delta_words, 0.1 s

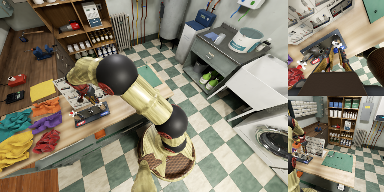R -383 691 349, 0 100 0, 100 0 -1, 17. Base. Camera 860, 0 86 50, 100 -1 0

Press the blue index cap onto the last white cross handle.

R down 9 tipaway 0 close 7 B500500500
